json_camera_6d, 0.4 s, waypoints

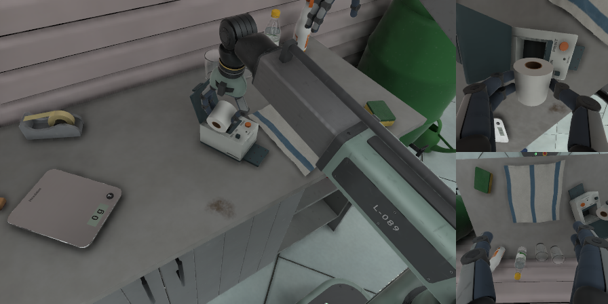R 267 -337 783, -5 65 76, -84 38 -38, 126, tips 0 -75 146, 12 74 147, -12 74 147. L -14 -103 816, -14 54 83, 87 46 -15, 51, tips 0 35 145, 12 -34 147, -12 -33 147. Camera 706, 5 -65 -76
{"right": {"position": [0.267, -0.337, 0.783], "rotation": [0.539, 0.661, -0.523, -0.841, 0.383, -0.383], "gripper": 0.126, "thumb": [0.000, -0.075, 0.146], "index": [0.012, 0.074, 0.147], "middle": [-0.012, 0.074, 0.147]}, "left": {"position": [-0.014, -0.103, 0.816], "rotation": [0.464, -0.702, 0.540, 0.875, 0.460, -0.153], "gripper": 0.051, "thumb": [0.000, 0.035, 0.145], "index": [0.012, -0.034, 0.147], "middle": [-0.012, -0.033, 0.147]}}

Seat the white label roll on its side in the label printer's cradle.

{"right": {"position": [0.266, -0.337, 0.783], "rotation": [0.539, 0.661, -0.523, -0.841, 0.382, -0.383], "gripper": 0.126, "thumb": [0.000, -0.075, 0.146], "index": [0.012, 0.074, 0.147], "middle": [-0.012, 0.074, 0.147]}, "left": {"position": [-0.004, -0.126, 0.854], "rotation": [0.484, -0.525, 0.700, 0.844, 0.491, -0.216], "gripper": 0.037, "thumb": [0.000, 0.011, 0.139], "index": [0.012, -0.014, 0.142], "middle": [-0.012, -0.014, 0.142]}}
